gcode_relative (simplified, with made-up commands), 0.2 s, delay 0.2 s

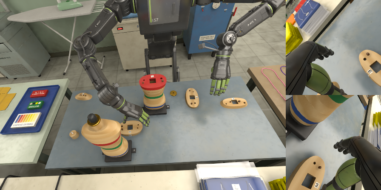R 568 -191 80, 24 -6 -97, 0 100 -7, 96, tips 15 -13 123, 21 106 124, 4 106 125, -13 107 122, -28 102 103. L 421 220 145, 0 1 -100, -97 26 0, 96, tips 15 10 124, 21 -101 126, 3 -104 125, -13 -105 122, -28 -103 103. Base. Camera 917 -83 738, -62 -8 -78, 1 99 -11

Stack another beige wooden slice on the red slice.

T1 G91 G1 X-0.1 Y-0.3 Z-0.5
T2 G91 G1 X0.0 Y0.0 Z0.0 A0.0 B0.0 C0.0 S95.9
